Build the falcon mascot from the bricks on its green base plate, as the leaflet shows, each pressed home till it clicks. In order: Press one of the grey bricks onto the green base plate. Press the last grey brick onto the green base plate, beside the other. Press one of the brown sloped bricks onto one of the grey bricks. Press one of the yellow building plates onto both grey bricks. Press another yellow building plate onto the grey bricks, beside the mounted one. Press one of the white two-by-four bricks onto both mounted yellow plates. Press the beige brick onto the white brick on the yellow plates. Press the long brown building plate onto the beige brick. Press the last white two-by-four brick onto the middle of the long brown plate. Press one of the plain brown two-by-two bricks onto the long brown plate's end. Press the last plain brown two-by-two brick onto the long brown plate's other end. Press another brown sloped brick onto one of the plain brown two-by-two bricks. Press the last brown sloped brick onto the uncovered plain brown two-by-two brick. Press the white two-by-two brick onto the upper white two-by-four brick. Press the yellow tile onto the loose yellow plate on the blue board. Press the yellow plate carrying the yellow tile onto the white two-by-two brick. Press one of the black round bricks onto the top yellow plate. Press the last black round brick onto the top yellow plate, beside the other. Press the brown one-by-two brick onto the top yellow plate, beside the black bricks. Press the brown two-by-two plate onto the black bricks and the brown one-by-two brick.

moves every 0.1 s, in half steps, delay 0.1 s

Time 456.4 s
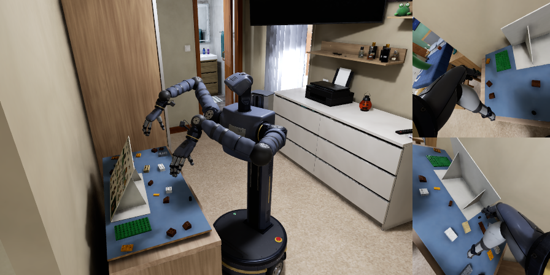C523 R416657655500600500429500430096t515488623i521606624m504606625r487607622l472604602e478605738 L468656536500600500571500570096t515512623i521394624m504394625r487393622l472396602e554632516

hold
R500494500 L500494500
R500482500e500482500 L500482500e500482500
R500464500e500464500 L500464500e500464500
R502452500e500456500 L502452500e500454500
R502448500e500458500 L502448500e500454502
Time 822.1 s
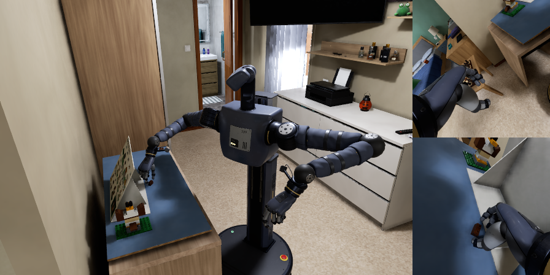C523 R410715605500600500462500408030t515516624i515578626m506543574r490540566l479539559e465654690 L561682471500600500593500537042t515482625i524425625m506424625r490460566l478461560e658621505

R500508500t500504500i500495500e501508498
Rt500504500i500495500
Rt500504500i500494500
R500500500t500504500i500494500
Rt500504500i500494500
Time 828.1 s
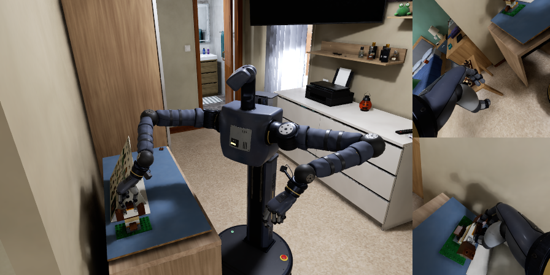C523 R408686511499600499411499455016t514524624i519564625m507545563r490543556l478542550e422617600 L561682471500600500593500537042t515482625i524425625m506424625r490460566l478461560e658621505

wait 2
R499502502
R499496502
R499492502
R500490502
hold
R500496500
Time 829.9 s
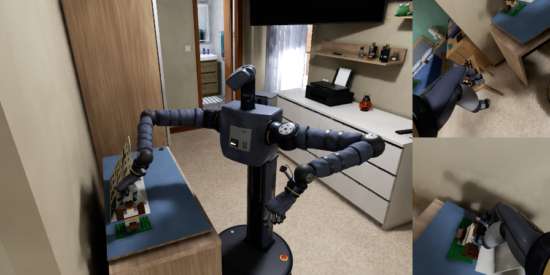C523 R407685512504599489404501473016t514525624i516565625m507545562r490543556l478542550e421618603 L561682471500600500593500537042t515482625i524425625m506424625r490460566l478461560e658621505

R498504500
R498502499
R498502500t501526492
hold
R501502504
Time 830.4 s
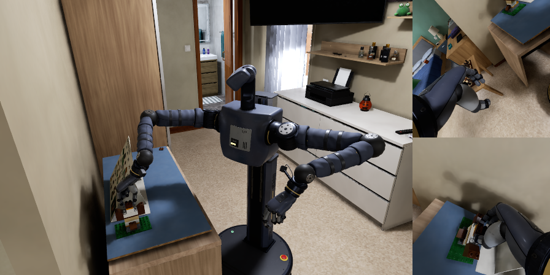C523 R407686512504599489404501473016t515524624i515565625m507545562r490543556l478542550e421619603 L561682471500600500593500537042t515482625i524425625m506424625r490460566l478461560e658621505

R502502501
R502502500
R501502498
R500508498
R500514500t501526491i504475490
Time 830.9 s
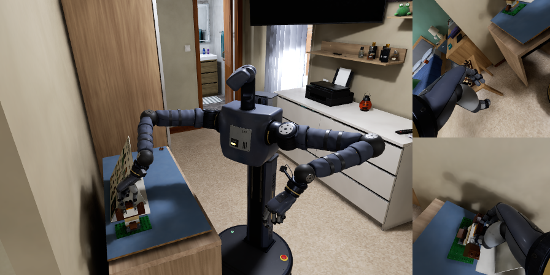C523 R408686512504599489404501473016t513525624i515565625m507545562r490543556l478542550e421619603 L561682471500600500593500537042t515482625i524425625m506424625r490460566l478461560e658621505

R499518502
R498520500
R500520500
hold
R500514500
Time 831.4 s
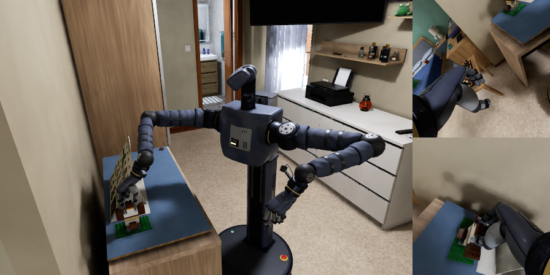C523 R407687512504599488404500473016t511524624i515564625m507545562r490543556l478542550e421620603 L562682471500600500593500537042t515482625i524425625m506424625r490460566l478461560e658621505

R500508500
R500504500
R500502500
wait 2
R500502500t502514497i502488496
R500500500t500499500i500499500
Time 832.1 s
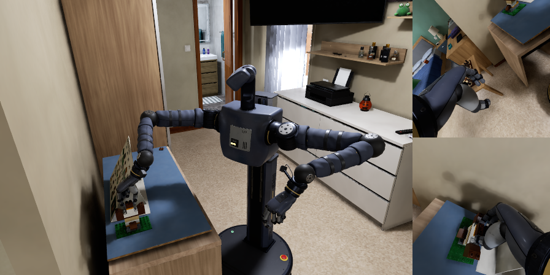C523 R407687512504599488404501473016t510524624i515564625m507545562r490543556l478542550e421619603 L561682471500600500593500537042t515482625i524425625m506424625r490460566l478461560e658621505

R500496500t500498500i500501500e501492498
R500490500t500497500i500502500e502486500
R500478500t500497500i500503500
R500470500t501496500i500507500m500499503r500499502l500499501
R500466500t503497500m500499506r500500504l501498505
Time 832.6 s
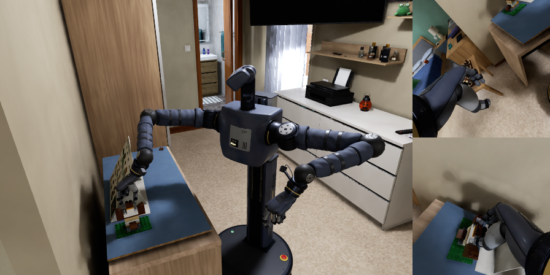C523 R407684512504599489404501473022t510520624i515568625m507545563r490543556l478542550e422617603 L561682471500600500593500537042t515482625i524425625m506424625r490460566l478461560e658621505

R500466500t503500500r500499504l500499504
R500478500t503501500i500502500m500500506l501498504
Rm500500506r500497504l500499504
Rr500498505l501499504
Rl500501503
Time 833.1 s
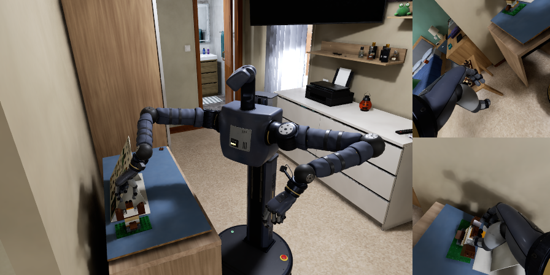C523 R407678512504599489404501473025t514519624i515574625m507544572r490540562l478539557e422615604 L561682471500600500593500537042t515482625i524425625m506424625r490460566l478461560e658621505

Rr500500501l501500501
Rt501497501i500505501
Rt501487502i500515502
Rt500477501i500523500m500500501r500500501
Rt500474498i500524497l500500501
Rt500482497i500516497
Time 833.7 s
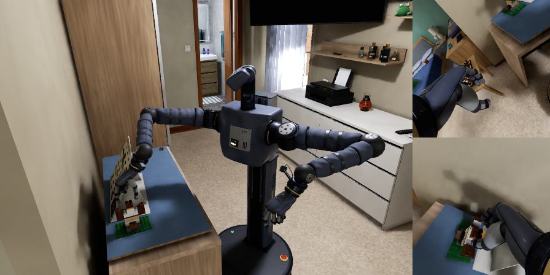C523 R407678512504599489404501473046t515506626i515590627m507544574r490540565l479539559e422615604 L561682471500600500593500537042t515482625i524425625m506424625r490460566l478461560e658621505

hold
hold
hold
hold
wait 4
R499460502t500514502i500492502
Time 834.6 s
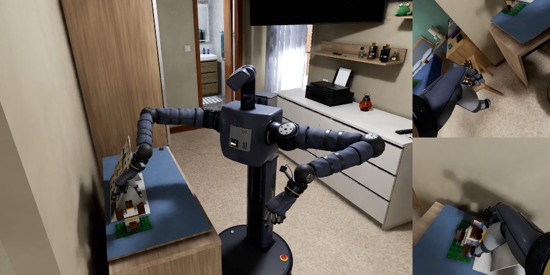C523 R407678512504599489404501473072t515488623i515606624m507544574r490540566l479539560e422615604 L561682471500600500593500537042t515482625i524425625m506424625r490460566l478461560e658621505

R500416508t500517500i500489502
R501384522t500515496i500487501e505450530
R503372538t500511490i500489495e507446544
R500372560t501511484i500490489e506454560
R499384581t501510487i501488483e506466575
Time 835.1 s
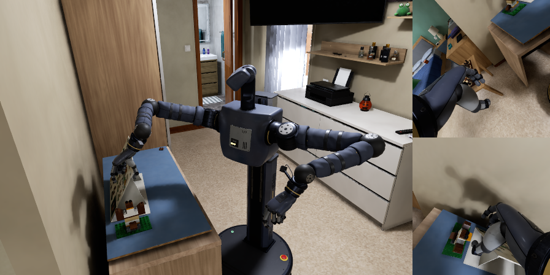C523 R408653518504599488404501473041t515509617i515587623m507544574r490540566l479539560e423606610 L561682471500600500593500537042t515482625i524425625m506424625r490460566l478461560e658621505

R498400601t501512492i501490487
R500414617t501510497i502490493
R501430630t501505499i502490498
R500442636t501506500i501495500
R501454638i500495500
